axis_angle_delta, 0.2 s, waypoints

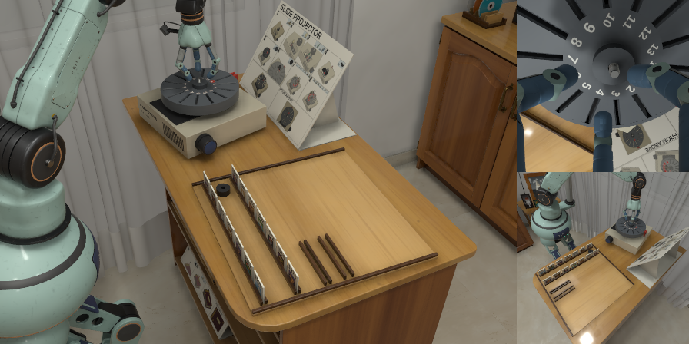R 450 356 178, 4 -2 -100, 97 24 3, 49, tips 0 -32 146, 28 16 147, -28 16 147. Base. Camera 9 -994 918, 33 72 -61, 91 -42 0

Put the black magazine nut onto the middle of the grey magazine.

position: -1.0 -4.3 0.8; rotation: -0.08 0.07 0.99 5.7; gripper: 3.9; thumb: 0.0 0.4 0.0; index: -0.4 -0.2 0.0; middle: 0.4 -0.2 0.0
